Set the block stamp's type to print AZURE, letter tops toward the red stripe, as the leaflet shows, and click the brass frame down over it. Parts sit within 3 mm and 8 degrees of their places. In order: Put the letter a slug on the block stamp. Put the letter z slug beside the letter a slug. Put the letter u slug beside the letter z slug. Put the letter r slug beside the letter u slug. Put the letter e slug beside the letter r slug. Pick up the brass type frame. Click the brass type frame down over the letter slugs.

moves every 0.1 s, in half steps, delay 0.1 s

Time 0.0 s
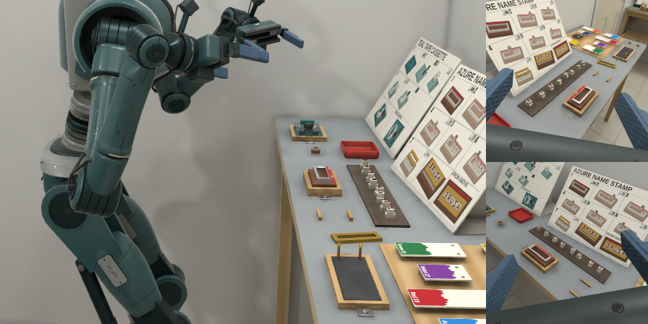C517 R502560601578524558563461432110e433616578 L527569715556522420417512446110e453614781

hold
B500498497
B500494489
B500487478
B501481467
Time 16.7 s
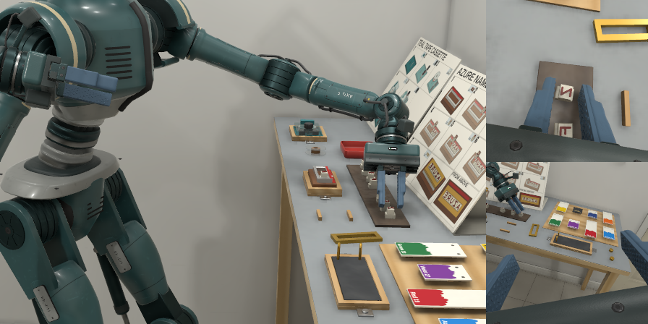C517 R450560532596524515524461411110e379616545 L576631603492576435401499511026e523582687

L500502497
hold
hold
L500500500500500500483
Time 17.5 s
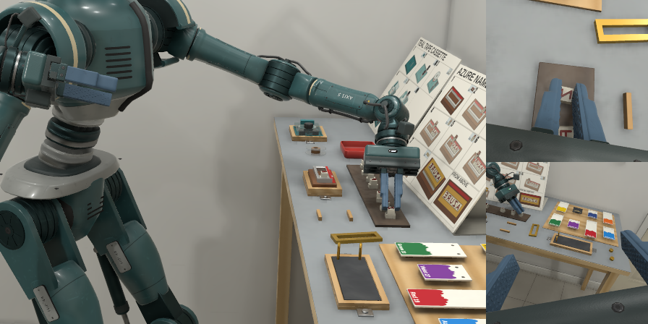C517 R450560532596524515524461411110e379616545 L576632602492576435401499511013e523582686

hold
L498490504
L494476509
L485458526500498500500
L472446546500496500500
L457448566500496500500
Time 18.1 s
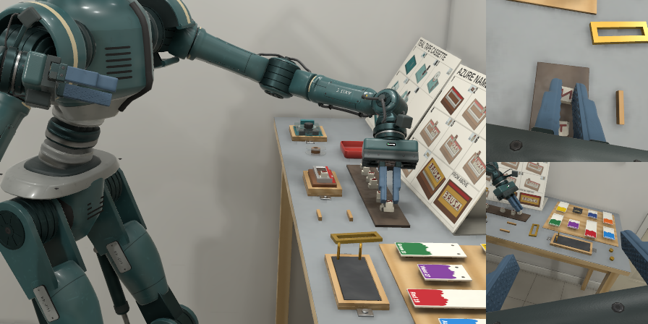C517 R450560532596524515524461411110e379616545 L574626606493576436400500510013e523581696

L448454581500496500500
L442468590500496503500
L440478594500496503500
L437490596500496503500
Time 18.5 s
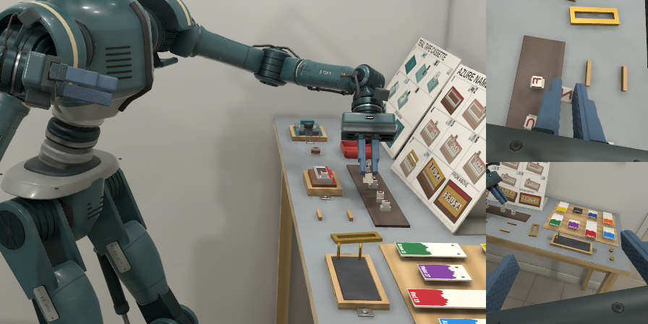C517 R450560532596524515524461411110e379616545 L564617623496576435400500506013e517578720

L440496597500496503500
L442506593500496503500
L447514584500494500500
L459518562
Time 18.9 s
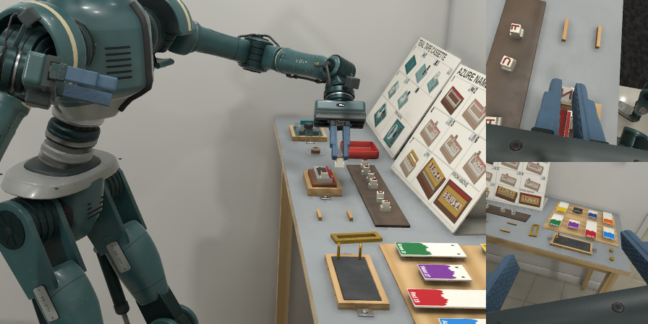C517 R450560532596524515524461411110e379616545 L552617642498576435400499502013e505572739

L475516541500496500500
L489510518500498503500
hold
hold
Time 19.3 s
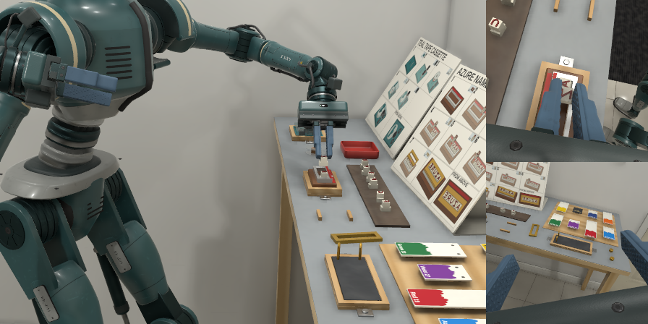C517 R450560532596524515524461411110e379616545 L547620649499576435400499500013e501570744

hold
L502504499
L503510498
L502516496
L502520496
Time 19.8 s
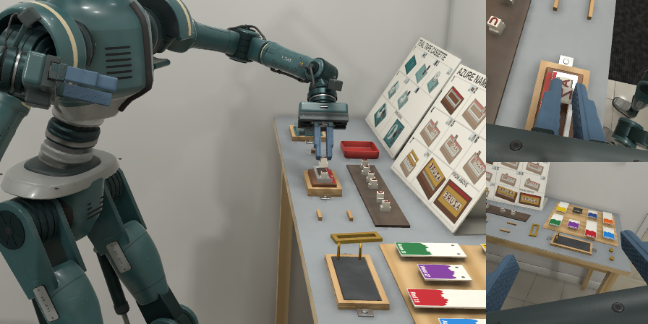C517 R450560532596524515524461411110e379616545 L547621649499576435400499500013e501571744

L500520497500500497500
L500518497
L499516498
L500514500
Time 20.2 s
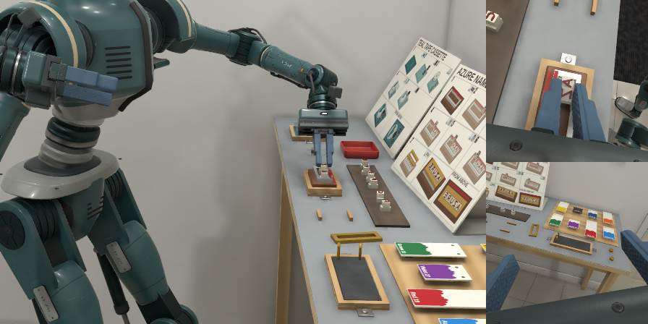C517 R450560532596524515524461411110e379616545 L547624648500576435400500500013e501572743

L500512500
L500508500e503498498
Le503492500
hold
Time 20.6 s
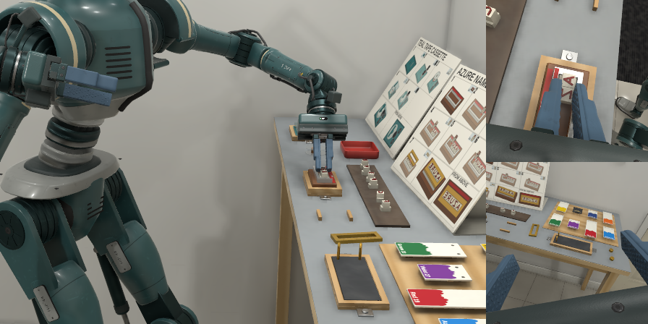C517 R450560532596524515524461411110e379616544 L547627648500576435400500500013e502572743

hold
hold
L500500500501500502513
hold
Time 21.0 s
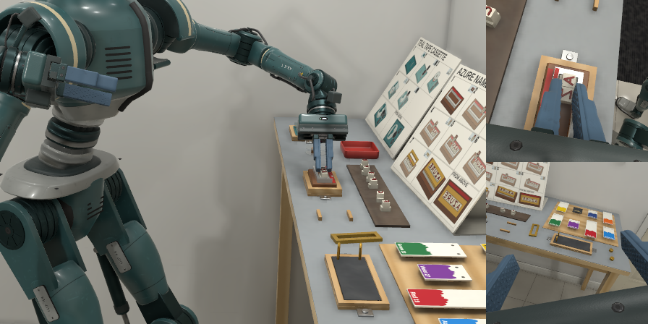C517 R450560532596524515524461411110e379616544 L547627648500576435400500500013e502572743

hold
hold
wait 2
L500490497500498500500
L504478495500494500500
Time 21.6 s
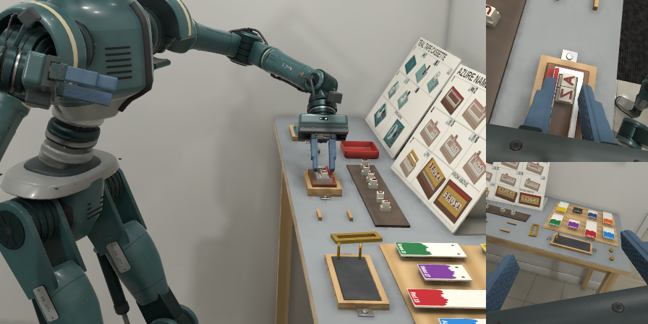C517 R450560532596524515524461411110e379616544 L547627648499576435400499500026e502572743

L512462489500478500500
L519452481502462499500
L526456471503446500500
L533468463503434500500
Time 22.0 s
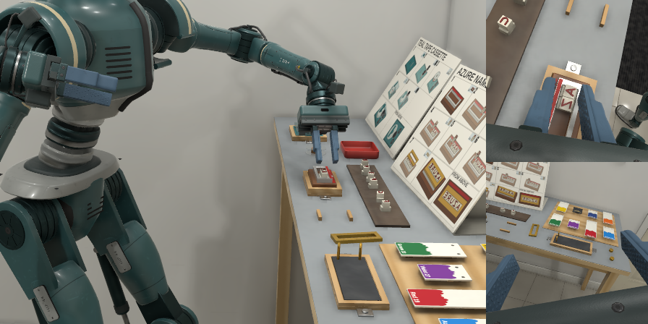C517 R450560533596524515524461411110e379616544 L550619645512577437402500481026e503569742

L541482458503426500500
L546492454500422500500
L550506453500420500500
L552516456500418500500
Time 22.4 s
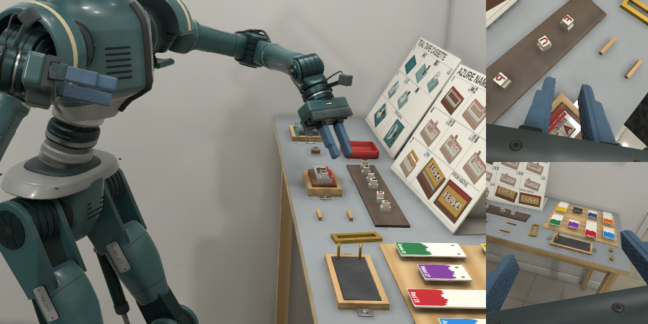C517 R450560532596524515524461411110e379616544 L557616638538578450420500440026e509573735

L549524466502420499500
L545530474502426499500
L534530482500440500500
L523524491500458500500
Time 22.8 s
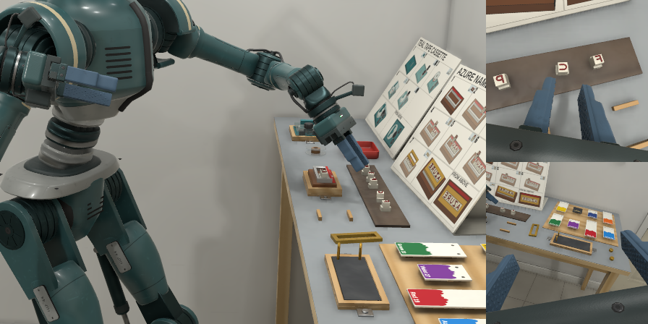C517 R450560532596524515524461411110e379616544 L567620630559578478464501407026e517584715

L512514499502478499500
hold
hold
L506508498
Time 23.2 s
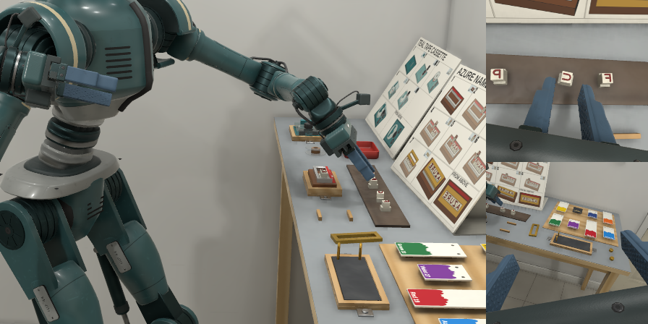C517 R450560532596524515524461411110e379616544 L570623629562578490483502402026e518587707

L512516499498500501500
L518526497498498501500
L522530496
L524530495
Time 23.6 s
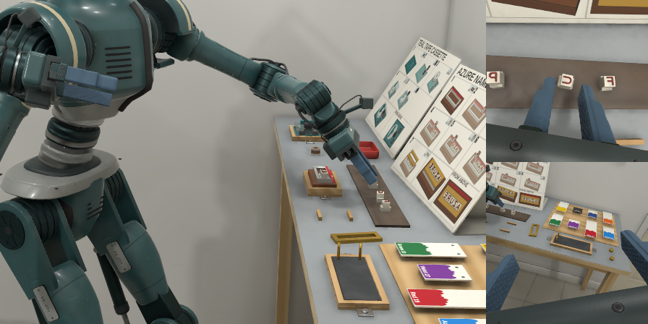C517 R450560532596524515524461411110e379616544 L573626628562578490483501401026e518588706

L519526496
L513518498
L509512498
hold
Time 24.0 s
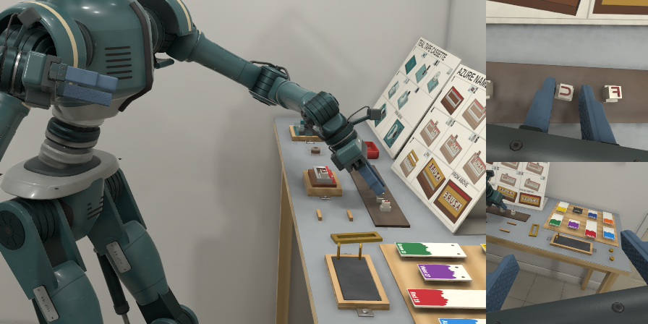C517 R450560532596524515524461411110e379616544 L577631628562578490483501401026e518590704

hold
L500500500
hold
L501500502500500500483
hold
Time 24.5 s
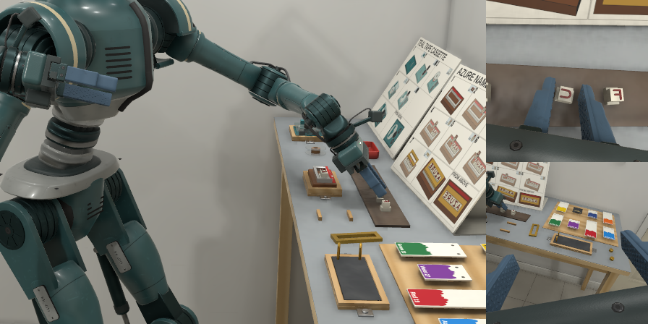C517 R450560532596524515524461411110e379616544 L577632627562578490483501401021e518590704

L500500500
hold
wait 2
L498490501
L495478504500506500500
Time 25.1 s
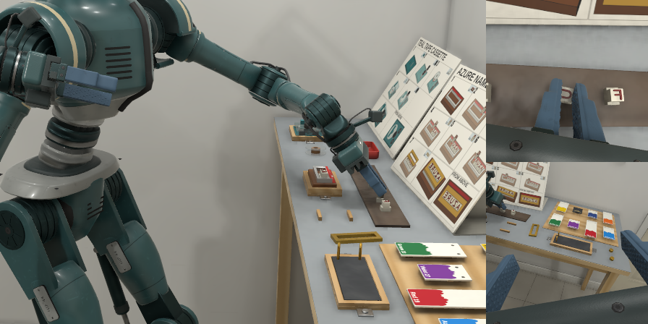C517 R450560532596524515524461411110e379616544 L577632627562578490483501401013e518590704

L487460512500522500500
L474448522500540503500
L459444535500558503500
L448452544500572503500
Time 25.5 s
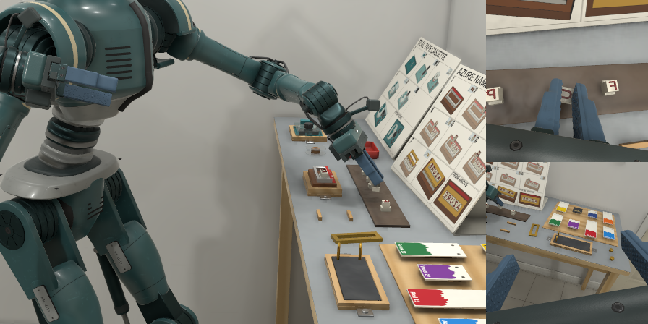C517 R450560532596524515524461411110e379616544 L574625630559578481469501405013e517586712

L436466555500578500500
L431476558498580501500
L430490559498580501500
L434498556498578501500
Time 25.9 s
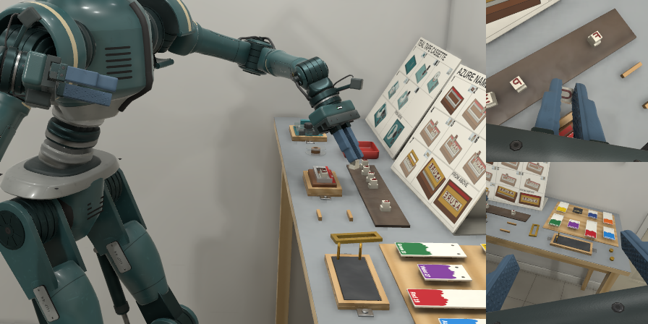C517 R450560533596524515524461411110e379616544 L562617641541579454425500434013e509575735

L441508548498576501500
L451512538498572501500
L467514527498558501500
L481512514498540501500
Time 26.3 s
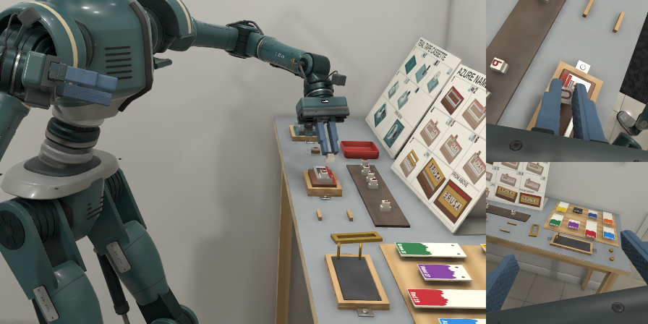C517 R450560532596524515524461411110e379616544 L549618651508578438401499487013e500567746

L490508507498520501500
hold
hold
hold
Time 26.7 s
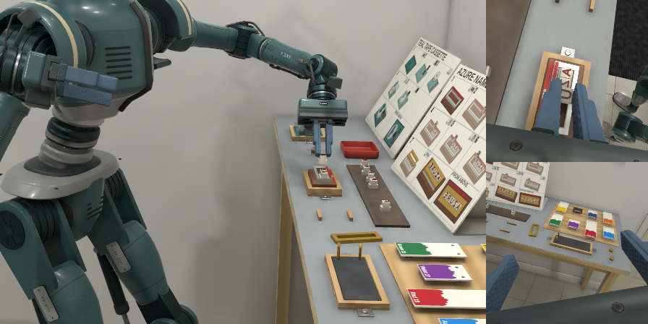C517 R450560532596524515524461411110e379616544 L547619653499577437400499500013e500568746

L502506499
L502510499
L500516497
L500520497500500497500
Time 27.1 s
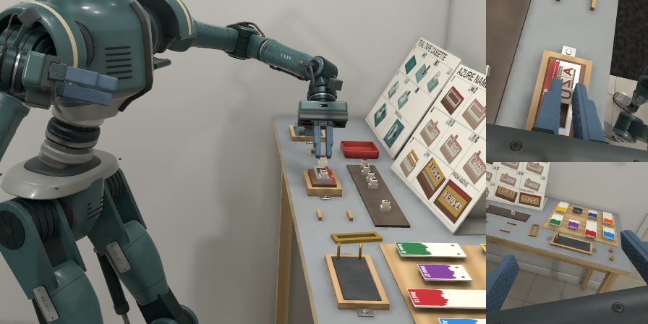C517 R450560532596524515524461411110e379616544 L547621653499577437400499499013e500569745

L500520497
L500518497
L499516498
L500514500
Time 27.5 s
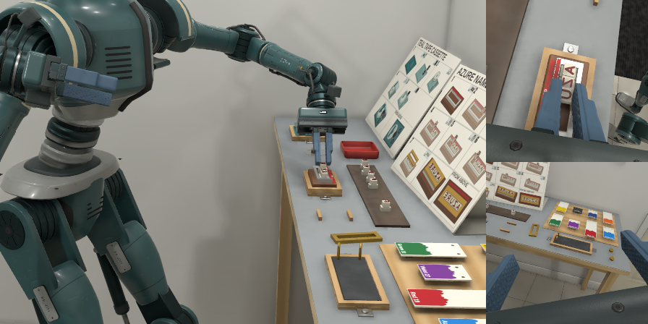C517 R450560532596524515524461411110e379616544 L547625652500578437400500500013e500570745

L500510500
L502508499
hold
hold
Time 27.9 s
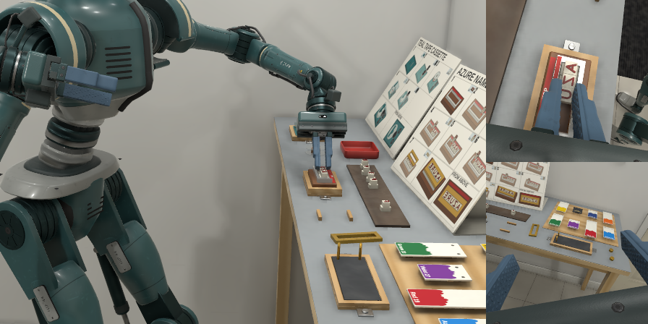C517 R450560532596524515524461411110e379616544 L548627652500578437400500499013e501571744

hold
L500500500500500500513
hold
hold
hold
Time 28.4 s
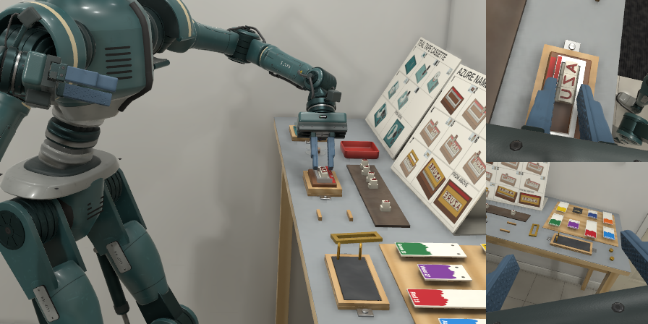C517 R450560532596524515524461411110e379616544 L548627652500578437400500499026e501571744

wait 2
L501490504
L504478509
L515462524
L525452541501498502500
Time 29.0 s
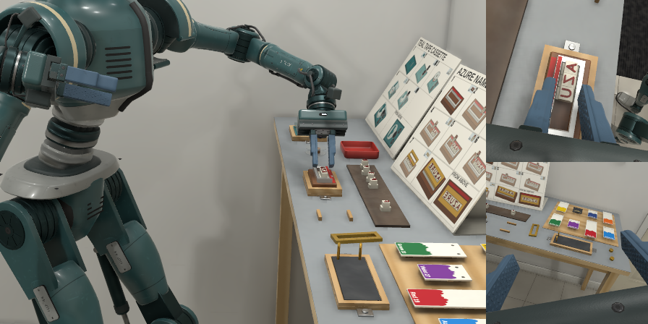C517 R450560532596524515524461411110e379616544 L548625653500578437400500499026e500570745

L538454562501496502500
L547464577501496502500
L554480587502496499500
L559492590502496499500
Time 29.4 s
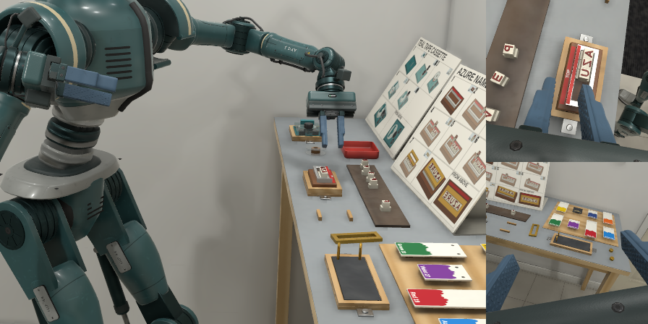C517 R450560532596524515524461411110e379616544 L557615667501578437400499497026e497564748

L559504590503494500500
L560514588
L558528579503494500500e513510488
L553534565503494500500e521512482
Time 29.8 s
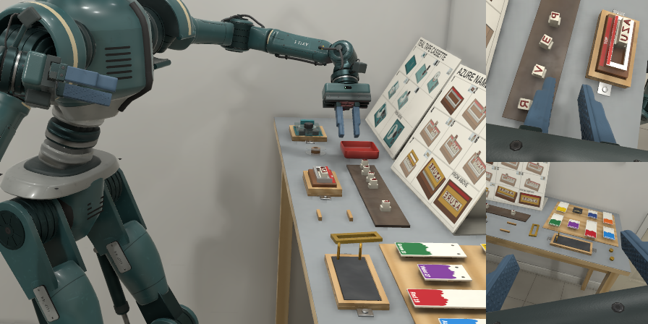C517 R450560532596524515524461411110e379616544 L569617685503579438400499494026e498565747

L539534543
L527528523502496499500
L512516509
hold
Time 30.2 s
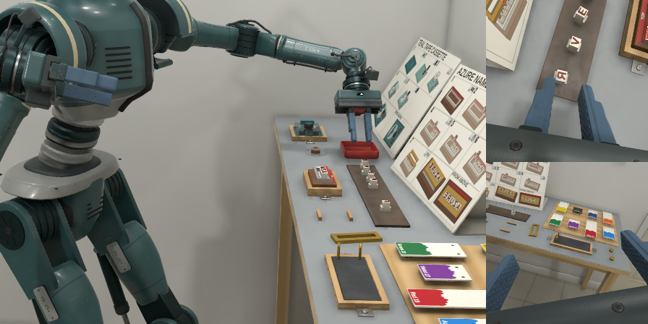C517 R450560532596524515524461411110e379616544 L576623693505579439400499491026e501567745

L500500500
hold
hold
L502506493
L503514488500502500500
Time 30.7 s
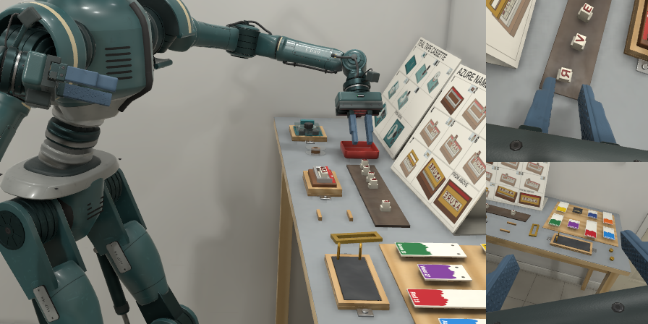C517 R450560532596524515524461411110e379616544 L576623693505580440400499490026e501568745

L505524479500504500500
L504530475500504500500
L503530473
L502526479
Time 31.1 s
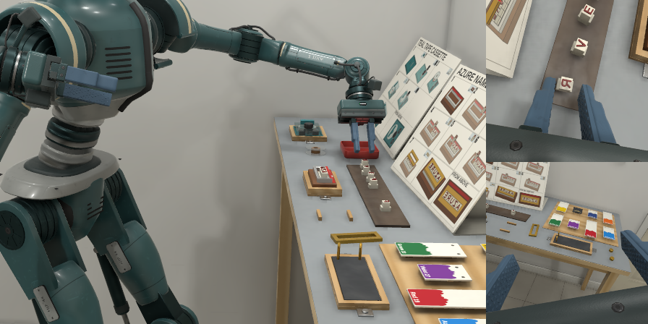C517 R450560532596524515524461411110e379616544 L577628689504580439400499493026e503570742

L502520486
L501514492
L501506494
hold
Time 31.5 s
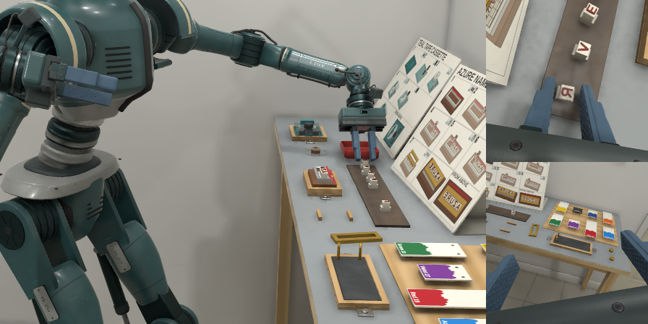C517 R450560532596524515524461411110e379616544 L577632686504580440400499493026e504572740

hold
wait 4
L501498502
hold
hold
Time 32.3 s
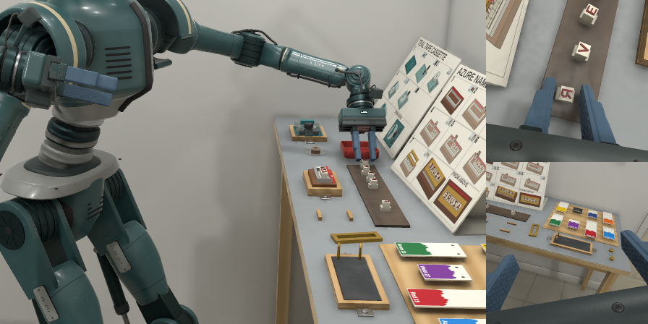C517 R450560532596524515524461411110e379616544 L578632686504580440400499493026e505572740

hold
L500502500500500500483
hold
hold
hold
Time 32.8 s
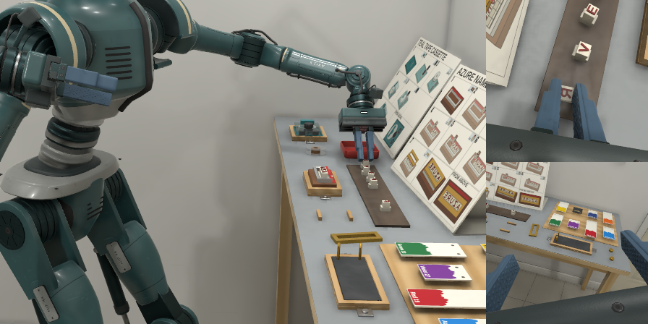C517 R450560532596524515524461411110e379616544 L578632686504580439400499493014e505572740

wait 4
L496490498
L492476493
L481456481500502500500
L467442469
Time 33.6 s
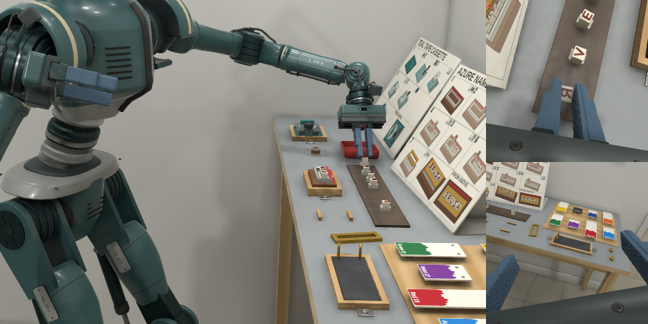C517 R450560532596524515524461411110e379616544 L577629685504580440400499493013e504571741

L450442452500504500500
L435450436
L425466426498506501500
L421480424498506501500
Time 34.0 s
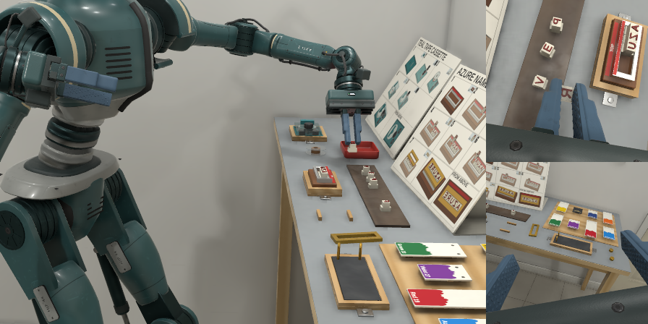C517 R450560532596524515524461411110e379616544 L564617672502580440400500496013e499565747

L424498427498506501500
L430508432500504500500
L448516449500504500500
L466516468498504501500
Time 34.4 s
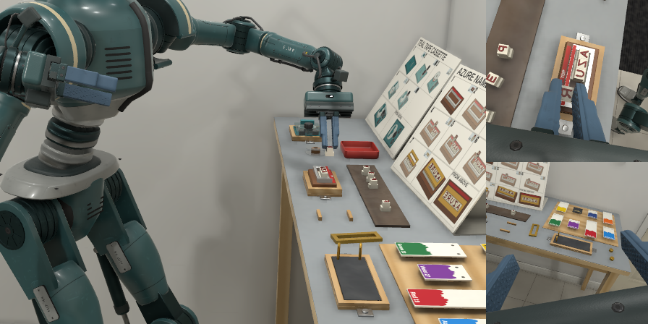C517 R450560532596524515524461411110e379616544 L549618659501580440400500499013e498565747

L485510486
hold
hold
hold
L501504502
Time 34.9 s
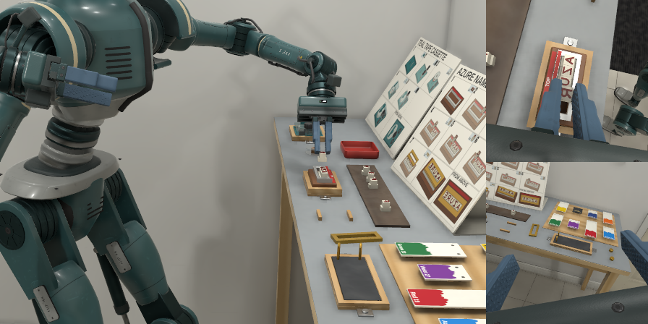C517 R450560532596524515524461411110e379616544 L547619657499579439400499500013e499566747

L500510500
L500518497
L500522497
L500520497502500499500
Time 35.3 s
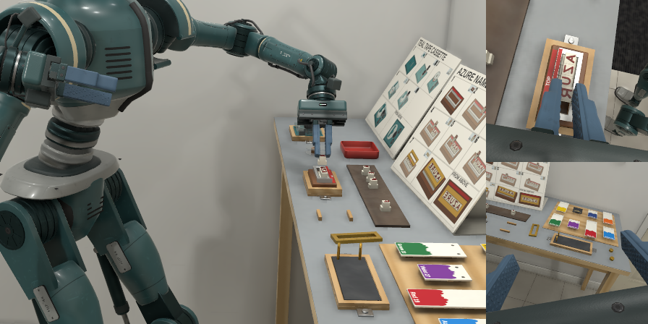C517 R450560532596524515524461411110e379616544 L548622657499579439400499500013e499567747

L500518497
L500516497
L500514500
L500510500
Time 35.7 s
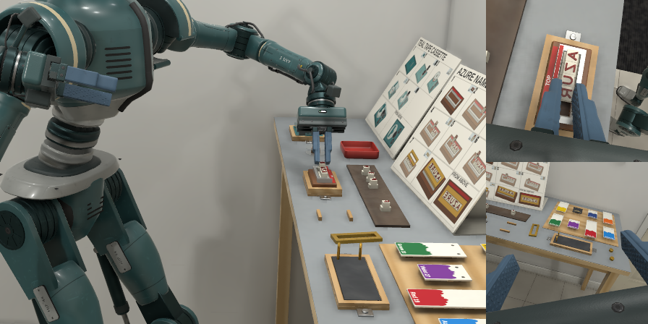C517 R450560532596524515524461411110e379616544 L547625656500580440400500500013e499568746

L500506500
L500504500
hold
hold
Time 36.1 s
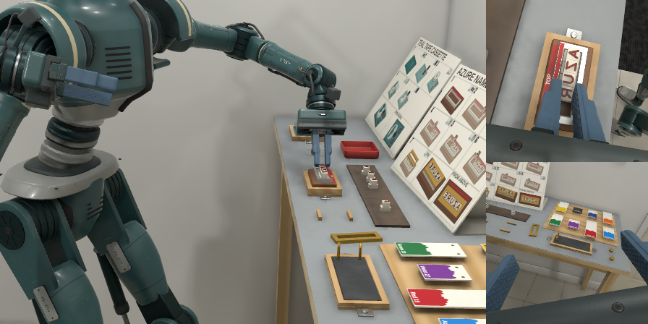C517 R450560532596524515524461411110e379616544 L547627656500580440400500500013e499569746

hold
L500500500500500500513
hold
hold
hold
